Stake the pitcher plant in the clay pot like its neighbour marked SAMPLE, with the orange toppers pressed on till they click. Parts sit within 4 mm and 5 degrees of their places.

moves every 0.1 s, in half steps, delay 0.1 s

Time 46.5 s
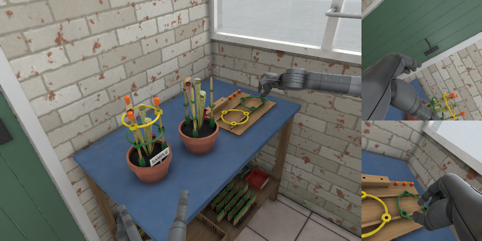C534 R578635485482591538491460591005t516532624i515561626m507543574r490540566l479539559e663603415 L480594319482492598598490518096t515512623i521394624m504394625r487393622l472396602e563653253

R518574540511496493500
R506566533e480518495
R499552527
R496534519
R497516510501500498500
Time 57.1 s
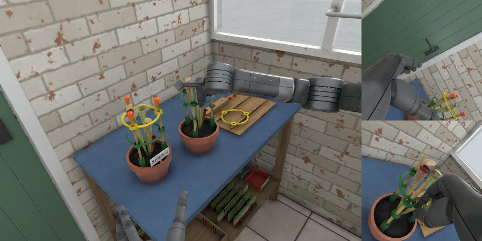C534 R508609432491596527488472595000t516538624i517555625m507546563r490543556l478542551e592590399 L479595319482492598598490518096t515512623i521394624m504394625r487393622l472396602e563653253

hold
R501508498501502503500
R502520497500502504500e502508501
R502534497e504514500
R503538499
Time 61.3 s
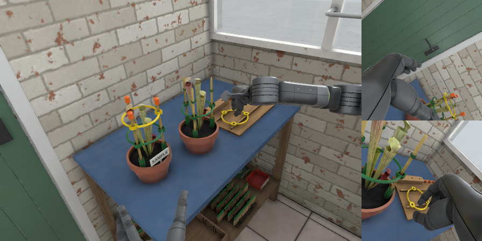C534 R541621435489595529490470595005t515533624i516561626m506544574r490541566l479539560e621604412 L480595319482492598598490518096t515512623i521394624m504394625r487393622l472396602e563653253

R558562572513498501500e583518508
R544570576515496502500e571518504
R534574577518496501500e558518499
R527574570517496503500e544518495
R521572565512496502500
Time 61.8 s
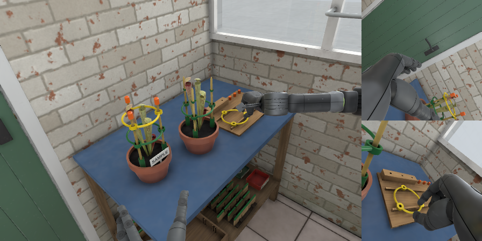C534 R552638454487591540487459590005t515533624i516561626m506544574r490541566l479539560e640608414 L480595319482492598598490518096t515512623i521394624m504394625r487393622l472396602e563653253

R511568554509498500500
R504564546506500501500
R497554533
R496542523502500501500
R495524513
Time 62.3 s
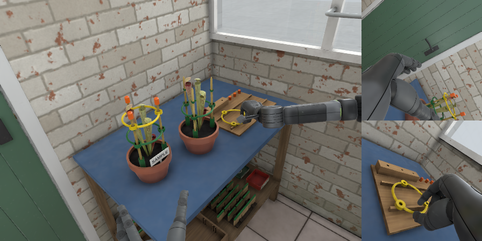C534 R554653466486588545487453588005t515533624i516561626m506544574r490541566l479539560e643613412 L480595319481492598598490518096t515512623i521394624m504394625r487393622l472396602e563653253

R497510505
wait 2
R501498498
hold
R500498500
R498498499
hold
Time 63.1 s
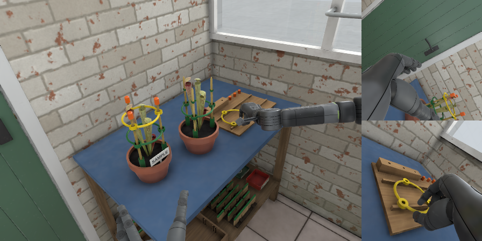C534 R554656467486588545487453587005t515533624i516561626m506544574r490541566l479539560e642614411 L480595319482492598598490518096t515512623i521394624m504394625r487393622l472396602e563653253

hold
hold
R498508508500498500500
R496520516
R495526520
R495526518
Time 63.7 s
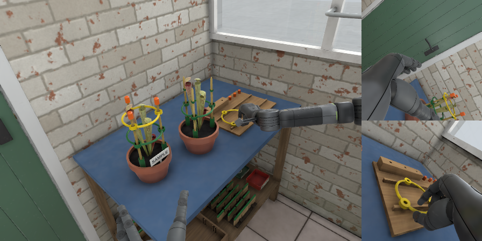C534 R553658469485588545486453587005t515533624i516561626m506544574r490541566l479539560e641614411 L480595319482492598598490518096t515512623i521394624m504394625r487393622l472396602e563653253

R497522514e489500499
R497518510
R499508506
hold
hold
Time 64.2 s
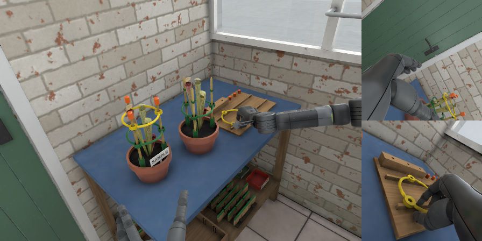C534 R552663472485588545486453587005t515533624i516561626m506544574r490541566l479539560e638615410 L480595319481492598598490518096t515512623i521394624m504394625r487393622l472396602e563653253

R501498498
hold
Rt500505500i500495500
hold
Rt500505500i500494500
Rt500505500i501494500
Rt500502499i500497499
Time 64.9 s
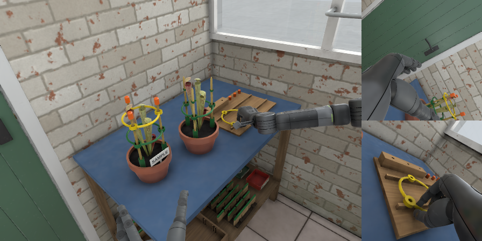C534 R552663472485588545486453587000t515537625i516557626m506544574r490541566l479539560e638615410 L480595319482492598598490518096t515512623i521394624m504394625r487393622l472396602e563653253

Rt500506498i501493497m500500498r500500499l500501498
Rt501510496i502490495m500500497r500500497l500500497
Rm500500497
R501490498t501510497m500500497r500500497l501500497
R501476498i501492498m500500497r500500497
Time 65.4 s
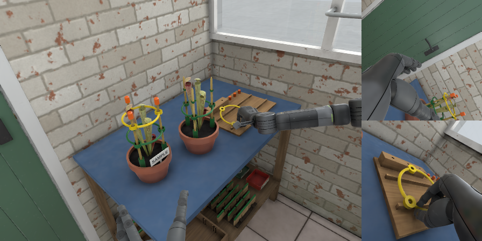C534 R552663472485588545486453587000t515538624i516555625m506544571r490540563l479539557e638615410 L480595319482492598598490518096t515512623i521394624m504394625r487393622l472396602e563653253

R500460500m500500497l501501498
R498450499t502510497i501491497m500500497r500500497l500500498
R494436494
R490418490497500498500m500500497r499501497l500500498e502468517
R485400487494500499500e495458520
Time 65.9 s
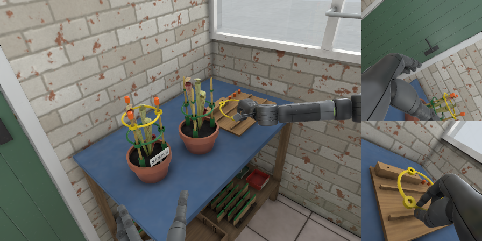C534 R551652471485588545486453587000t515538624i516555625m506544567r491540559l479539554e639612412 L480595319482492598598490518096t515512623i521394624m504394625r487393622l472396602e563653253

R481388485492498498500e488454521
R479386484492498498500m500501497r500501498l500501499e483458518
R479382484492500498500e477456517
R479384481492500498500e472454514
R479382481492500498500r500502499l500501499e465450512
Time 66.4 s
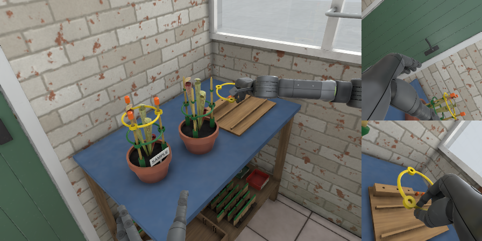C534 R547626468487591539485459590000t515538624i516555625m506545563r490542556l478541552e637602416 L480595319482492598598490518096t515512623i521394624m504394625r487393622l472396602e563653253

R479384481492500498500e465448510
R479384484494500499500e461446508
R473386478494500499500e454444504
R468392471494500499500
R453402457494500499500
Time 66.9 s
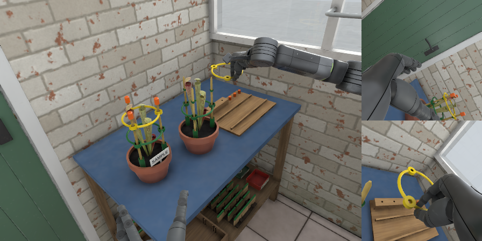C534 R541599463488593534484465592000t515538624i516555625m506545563r490543556l478542551e627590419 L480595319481492598598490518096t515512623i521394624m504394625r487393622l472396602e563653253

R441418446494500499500
R428438436
R421460428
R417480423500500500500e420472459
R414490421
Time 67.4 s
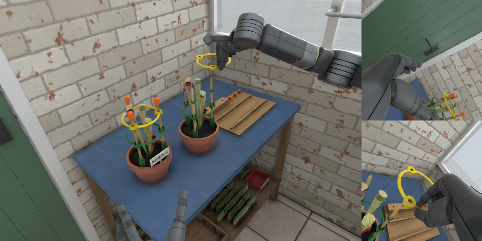C534 R525583448489595530484468594000t515538624i516555625m506545563r490543556l478542551e609579413 L480595319481492598598490518096t515512623i521394624m504394625r487393622l472396602e563653253

R421496425
R428502432
R448510450
R472518473
R492520491
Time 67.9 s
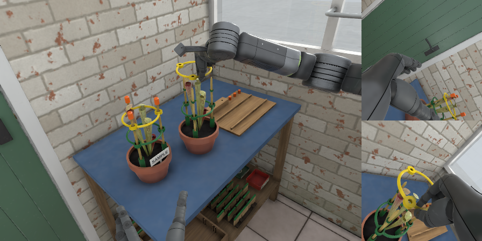C534 R508584433489595530484468593000t515538624i516555625m506545563r490543556l478542551e592575402 L479595319481492598598490518096t515512623i521394624m504394625r487393622l472396602e563653253

R503512499
R503502499499498502500
hold
Rt503510496i501492497
hold
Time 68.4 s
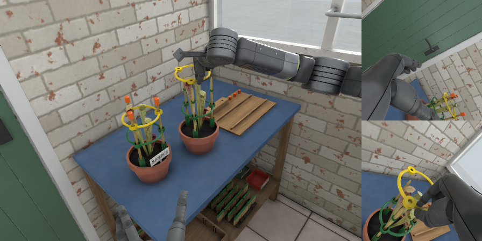C534 R507586432488595530483469594000t515538624i516555625m506545563r490543556l478542551e591577401 L480595319482492598598490518096t515512623i521394624m504394625r487393622l472396602e563653253

hold
R506498501
hold
hold
hold
